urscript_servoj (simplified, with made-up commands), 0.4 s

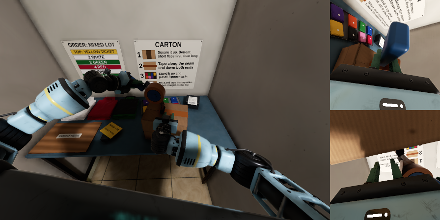R joints 62 3 -84 91 -22 -90 85, 530 55 227, 97 -6 -23, 6 100 0, 30. L joints 71 55 -56 101 70 -39 -116, 606 232 361, 75 -52 -41, -4 -65 76, 22. Torso joints 518. Base. Head 9 41. Camera 94 12 650, 74 11 -66, 15 -99 0
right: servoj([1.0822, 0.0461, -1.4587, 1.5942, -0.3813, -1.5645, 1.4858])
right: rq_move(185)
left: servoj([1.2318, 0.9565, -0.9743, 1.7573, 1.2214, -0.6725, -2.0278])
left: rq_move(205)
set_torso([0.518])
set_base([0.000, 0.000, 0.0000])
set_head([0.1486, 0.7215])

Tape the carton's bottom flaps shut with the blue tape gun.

right: servoj([1.0845, 0.1073, -1.4461, 1.6289, -0.3729, -1.5375, 1.4832])
left: servoj([1.2029, 1.0420, -0.9487, 1.6719, 1.4557, -0.6442, -2.2840])
left: rq_move(255)
set_base([0.000, 0.000, -0.0001])
set_head([0.1516, 0.7227])
